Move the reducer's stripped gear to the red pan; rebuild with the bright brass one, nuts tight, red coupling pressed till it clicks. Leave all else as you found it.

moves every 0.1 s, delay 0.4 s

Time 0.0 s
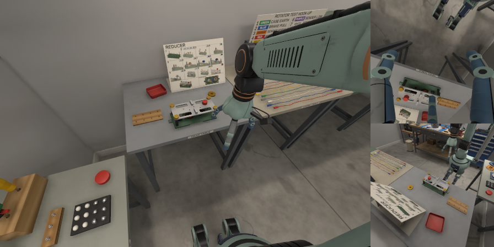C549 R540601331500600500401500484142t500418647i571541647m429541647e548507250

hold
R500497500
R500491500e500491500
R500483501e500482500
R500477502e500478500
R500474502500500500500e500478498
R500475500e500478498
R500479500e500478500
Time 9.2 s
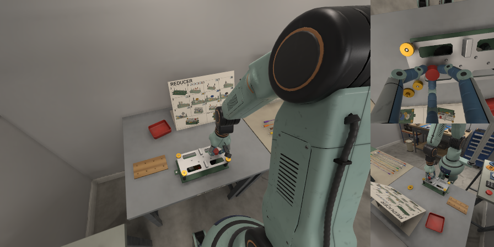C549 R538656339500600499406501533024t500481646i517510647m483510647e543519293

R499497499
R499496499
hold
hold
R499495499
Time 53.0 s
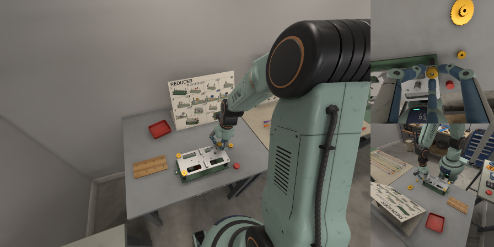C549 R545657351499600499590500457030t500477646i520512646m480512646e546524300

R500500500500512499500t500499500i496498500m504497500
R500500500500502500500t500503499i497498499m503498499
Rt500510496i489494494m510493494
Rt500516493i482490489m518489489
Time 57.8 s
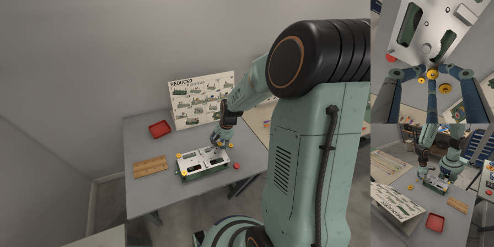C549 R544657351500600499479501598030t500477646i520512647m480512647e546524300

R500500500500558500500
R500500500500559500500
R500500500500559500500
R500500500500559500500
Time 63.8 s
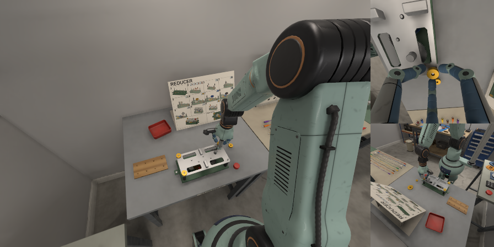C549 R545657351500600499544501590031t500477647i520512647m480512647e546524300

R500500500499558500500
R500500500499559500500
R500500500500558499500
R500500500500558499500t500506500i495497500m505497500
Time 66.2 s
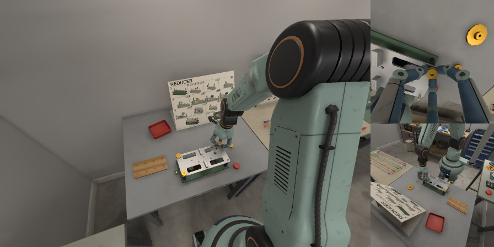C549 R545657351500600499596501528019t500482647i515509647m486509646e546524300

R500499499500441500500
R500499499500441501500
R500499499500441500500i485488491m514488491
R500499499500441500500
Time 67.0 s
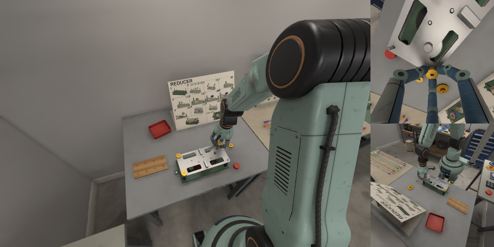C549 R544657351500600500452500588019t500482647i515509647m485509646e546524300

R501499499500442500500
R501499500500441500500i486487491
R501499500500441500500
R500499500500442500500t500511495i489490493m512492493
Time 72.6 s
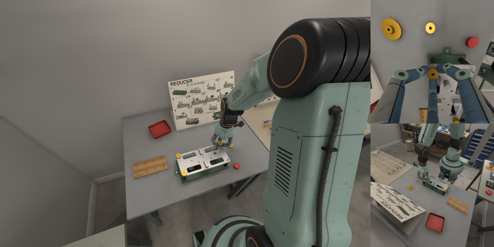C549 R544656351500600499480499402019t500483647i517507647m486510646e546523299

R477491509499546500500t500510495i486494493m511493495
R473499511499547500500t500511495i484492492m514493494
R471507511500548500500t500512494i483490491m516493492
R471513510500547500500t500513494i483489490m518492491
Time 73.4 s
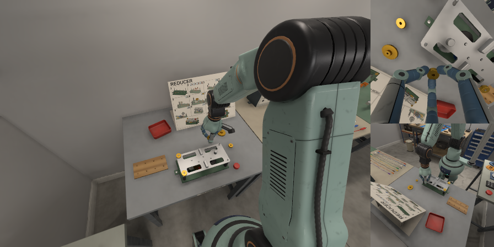C549 R530651356500600499406500466019t500484646i515510647m484509647e540523298

R480525507500547500500
R484524506500547500500
R489521504500547500500t500512494i483489490m518493490
R493518502500543500500
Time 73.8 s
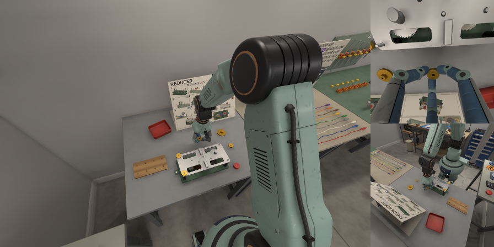C549 R518660361500600499407500536019t500484646i516510647m484509647e534530306

R496516501501527500500
R499513500501510500500t500509496i487492493m513495494
R500507500t500503499i495497498m504498498
Rt500499500i500501500m499500500
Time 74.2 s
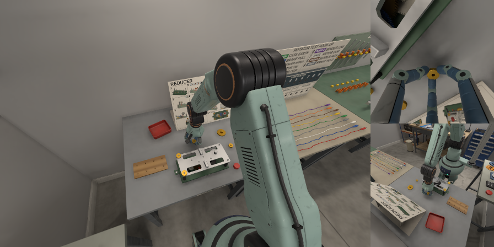C549 R512670363501600499453501588019t500484646i516509647m485509646e529538312

Rt500497500i502502500m497501500
Rt500495500i504503500m496502500
Rt500492500i506504500m494504500
Rt500494500i506504500m495503500
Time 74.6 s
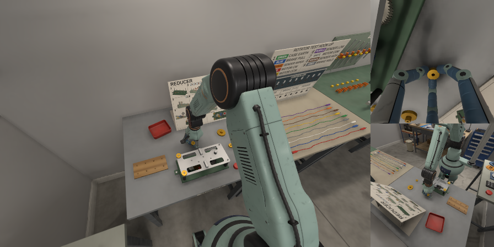C549 R512675363501600499468501595020t500483647i517509647m484510646e527542315

Ri505503500m497501500
Ri504502500
Ri501501500
Ri499499500
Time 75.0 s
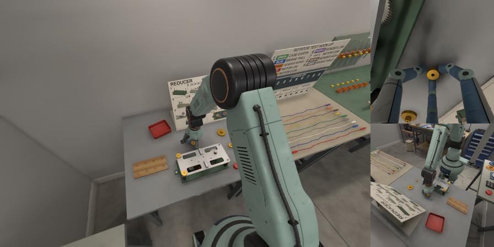C549 R512675363501600499468501595032t500476647i521512647m479512647e527542315

hold
Ri498499500
R500499500
R500492500500501500500
R500484499500505500500
R497477495500523500500
R494474491500542500500
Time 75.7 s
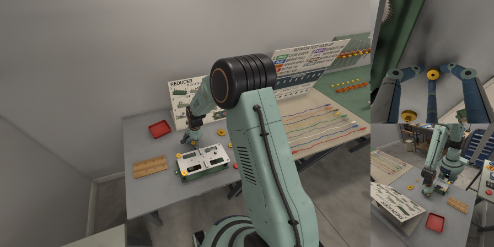C549 R512675363501600499468501595036t500474647i523513647m478512646e527542315

R490472486500550500500
R487470482500552500500
R486470478499552500500
R484472477499552500500
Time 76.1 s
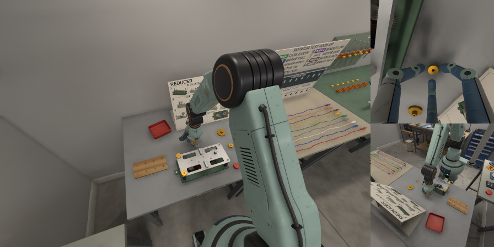C549 R511669362500600500483501599036t500474647i523513646m478512646e528537311

R482475476500552500500
R481478474500552500500
R481483472499552500500
R481490473499552500500
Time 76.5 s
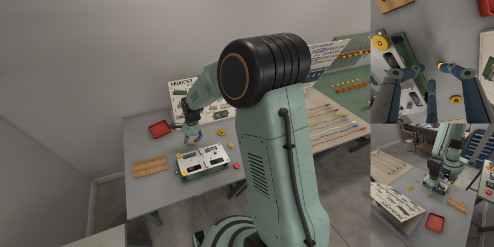C549 R506656355500600499557500582036t500474647i522513646m477512646e528528301

R483501477500552500500
R486510481500551500500
R491513488500540501500
R495513493500528501500
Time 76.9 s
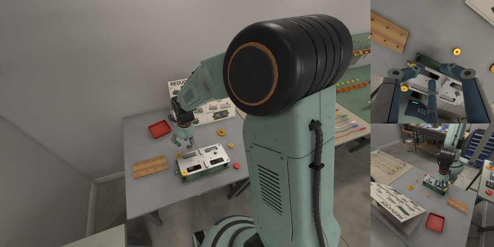C549 R497646343500600499599500517036t500474647i522513646m477512646e527521291

R498508497499515500500
hold
hold
hold
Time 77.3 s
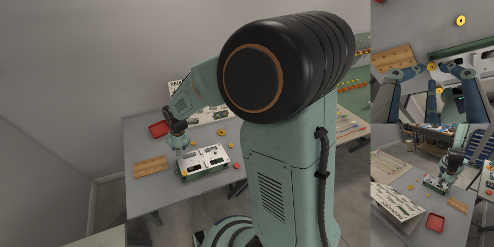C549 R491649335500600500586500448036t500474647i522513646m477512646e524520288

R501507500
R502514500t500506500i496497500m504498500
R501516500500500499500
R500514500t500506500i496497500m504498500
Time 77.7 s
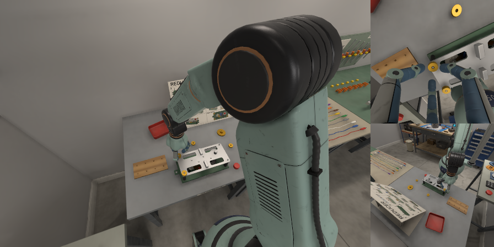C549 R491651334500600499578499437036t500474647i522513646m477512646e523521289

R500508500t500506500i496498500m504498500
Rt500506500i496498500m504498500
Rt500500499i496498500m504498500
Rt500502499i499500500m501500500
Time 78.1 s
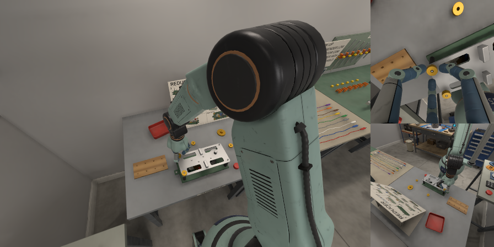C549 R491656334500600499578499437029t500479647i520511647m480511647e521523292

Rt500508497i493496497m507496497
Rt500514494i487493493m512493493
Rt500516492i483490490m516491490
Rt500515493m516491491
R500499499499496500500t500517492i482490489m518489489
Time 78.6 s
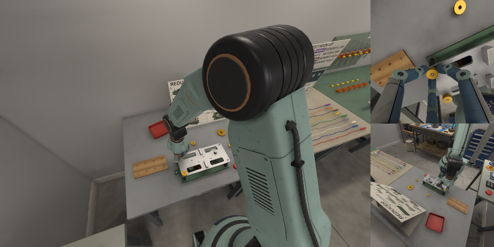C549 R491657334501600499578499437021t500482647i516509647m484509647e521524293

R500499499499475500500t500518491i480489488m519488488
R501499499500453501500m520488488
R501499499500443501500i480489488
R501499499500441500500
R501499499500441500500
R501499499499441501500
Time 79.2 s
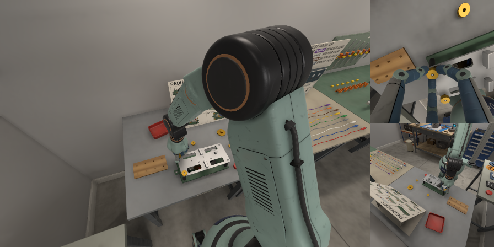C549 R491658334501600498587499450019t500483647i515508646m484509646e520525293

R501499499499441501500
R501499500500441500500
R501499500500441500500
R501499500500441501500
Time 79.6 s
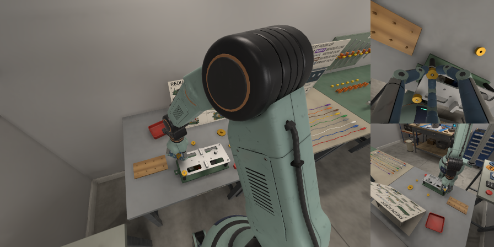C549 R491658334501600499594500535019t500483647i515508646m484509646e521524293

R501499500500442501500
R501499500500441500500
R501499500500441500500
R500499501499441500500m520487487
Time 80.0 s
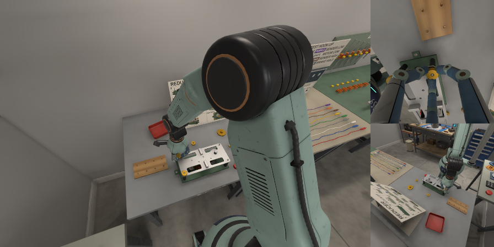C549 R491658334501600499532501595019t500483647i515508646m484509646e521524293

R500499501499442500500
R500499501500442501500
R500499501500442501500
R500499500500442501500
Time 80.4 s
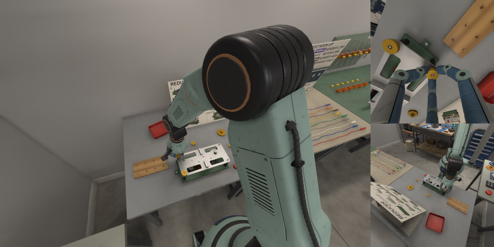C549 R491658334501600499446501584019t500484647i515509646m484509646e521524293

R500499500500442501500
R500499500500442500500
R499499500500442500500
R499499500499441500500
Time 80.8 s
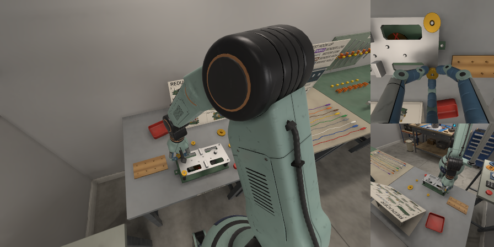C549 R491657334501600499401501511019t500484647i515509646m484508646e521524293

R500499500499442501500
R499500500500441501500t500514494i485491492m516490491
R499499499500442501500t500505498i495497497m506497497
R500499499500450500500t500499500i501500500m499500500
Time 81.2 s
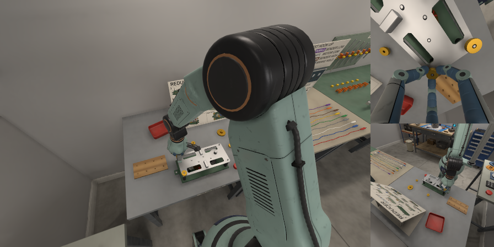C549 R491657334501600499436500423019t500483647i515509646m484508646e521524293

R500500500500490500500t500497500i502502500m497502500
R500500499500535500500t500496500i504502500m496502500
R500500499500555500500
R500500500500559499500t500497500m499501500
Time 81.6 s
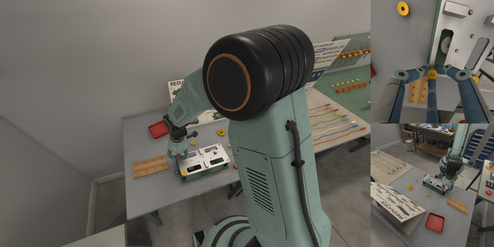C549 R491657334500600499509499400019t500483647i516509646m484508646e521524293

R500500500500559499500t500498499m500501500
R500500500500559499500
R500500500500559499500
R500500500500558500500
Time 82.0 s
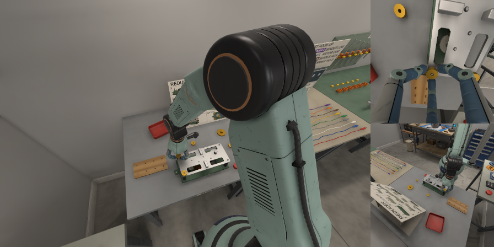C549 R491657334500600499470499405028t500478647i519511646m480511646e521524293

R500500500501558500500
R500500500500559499500
R500500500500559499500
R500500501500559499500
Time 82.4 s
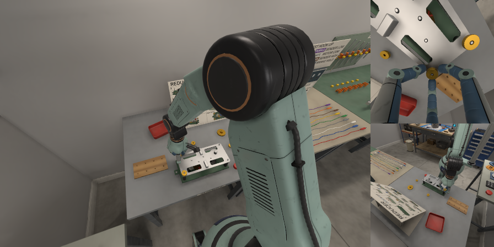C549 R491657334501600499411500454030t500477646i520511646m480511646e521524293

R500500500500558500500
R500500500501559500500
R500500500501558499500
R500500500500558499500
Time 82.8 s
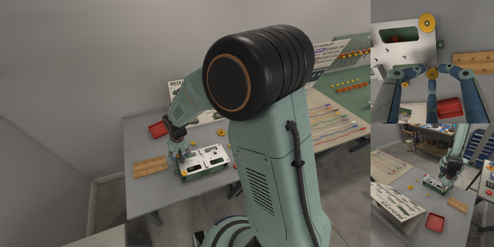C549 R491657334501600499409502540030t500477646i520511646m480511646e521524293

R500500500500559500500
R500500500500558500500
R500500500500559500500
R500500500501559499500
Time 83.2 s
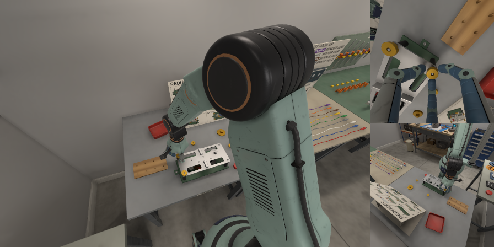C549 R491657334501600499474501596030t500477646i520511646m480511646e520524293

R500500500501559499500
R500500500500559500500
R500500500500558500500
R500500500500558499500t500504500i496498500m504498500
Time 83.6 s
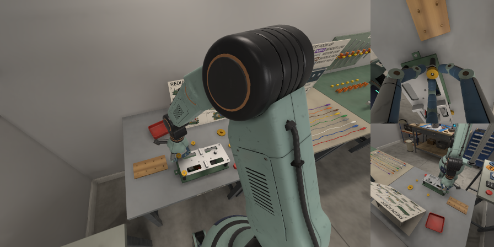C549 R491657334500600498559501581030t500477646i520511646m480511646e521524293

R500500500500558499500
R500500500500555499500t500504500m504498500
R500500500501534499500t500499500i496498500m504498500
R500500500501511500500t500499500i500501500m504498500
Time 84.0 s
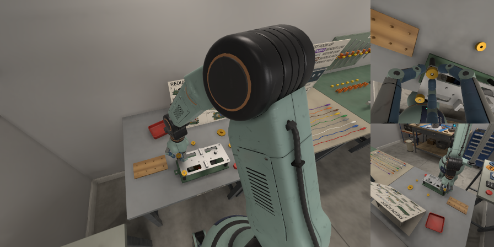C549 R491657334500600498600500504030t500477646i520511646m480511646e521524293

R500500500500502500500t500506498i493496497m507495497
Rt500513494i485492491m515491491
Rt500515493i482490489m518489488
R499500500500496500500t500511496i487492493m514491492
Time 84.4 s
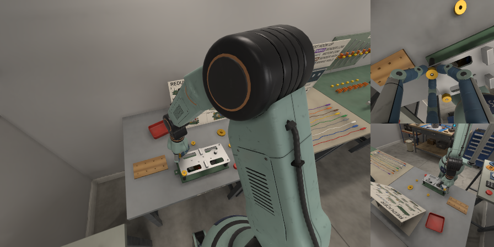C549 R491657334501600499577499436023t500479646i517509647m484510647e521524293

R500499500500475501500t500510496m512491493
R500499500500453501500
R499500500500443500500t500511494i486491492m514491491
R499500500500442500500t500513494i485490491m516490490
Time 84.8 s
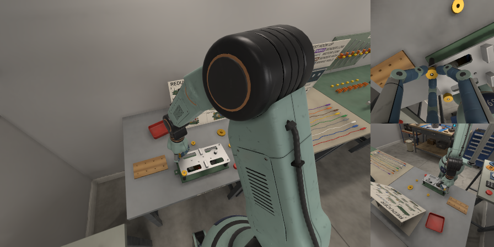C549 R492657334501600498576498435019t500482646i515509645m486509646e521524293

R500499500499442501500t500512494
R500499500499441501500m515490491
R500499500500442501500i486490492
R500499499500441501500
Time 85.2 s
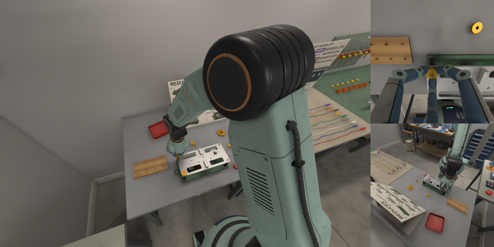C549 R491657334501600499599499489019t500482646i515509646m486509646e521524293

R500499499500442500500
R500499499500442500500
R500499499499441500500
R500499499499441501500
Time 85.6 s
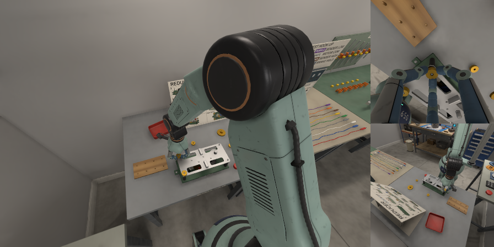C549 R491657334500600499562501578019t500482646i515509646m486509646e521524293

R500499499499441501500
R501499499500441500500
R501499499500442500500
R501499499499442501500
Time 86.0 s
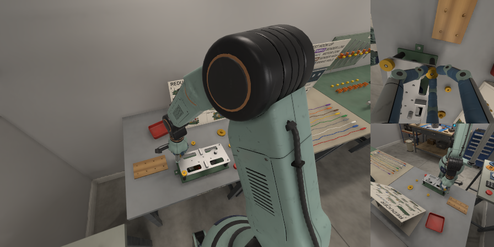C549 R491657334501600499490501599019t500482646i515509646m486510646e521524293

R501499500499442501500
R501499500500441500500
R501499499500441500500
R501499500500442500500
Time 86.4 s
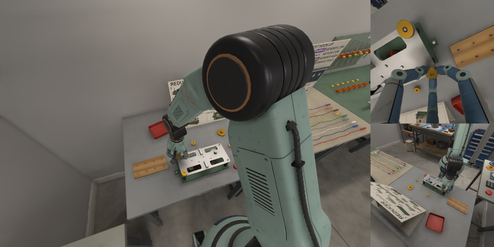C549 R491657334501600499416501554019t500482646i515509646m486510646e521524293

R501499500500442501500
R501499500500441501500
R501500500500442500500
R500499500500442500500t500508496i490492494m511492494
